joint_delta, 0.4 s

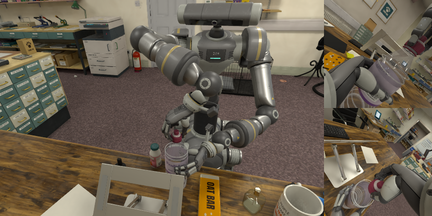R joints 128 22 -120 88 -93 98 -43, 649 -154 244, 0 1 -100, 21 -98 0, 27, tips 10 19 104, 20 58 105, 7 59 104, -8 35 48, -18 34 44. L joints 51 13 -56 85 13 -13 108, 650 -150 132, 10 -99 -13, -100 -10 0, 74, tips 13 8 104, 18 -79 106, 3 -79 106, -10 -79 102, -23 -76 91. Torso joints 216. Camera 1120 -116 650, -84 -15 -53, -15 99 -4

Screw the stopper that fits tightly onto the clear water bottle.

R456436503323638608694485t511538482i497481493m498479492r500501499l500501499 L501499501499500499500485t498490502i500502501m500507500r500503500l500500501
